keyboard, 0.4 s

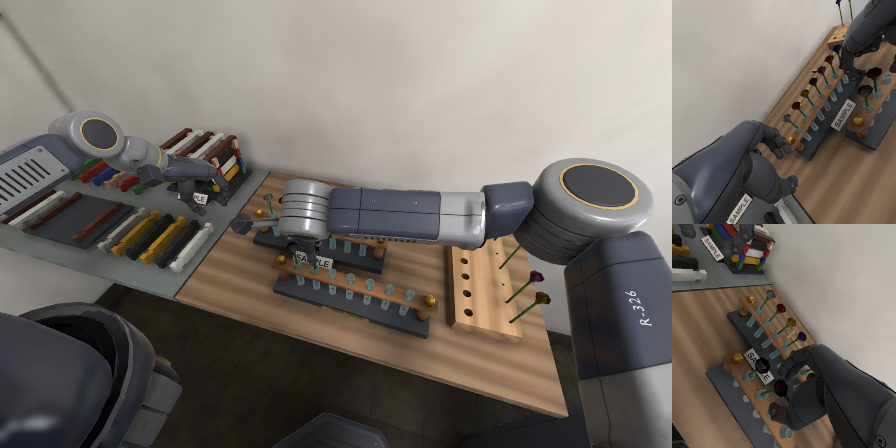R -49 449 345, 5 100 -5, -7 5 100, 40, tips 15 19 124, 24 74 125, 6 74 125, -10 40 66, -22 39 59. L -279 400 432, 0 100 0, -66 0 -76, 32, tips 14 -23 124, 24 -70 125, 6 -70 125, -10 -40 66, -22 -39 59. Base. Camera 627, 0 73 68, 100 0 0

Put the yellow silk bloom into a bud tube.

R> d13 r31 s4 q1 L> x1
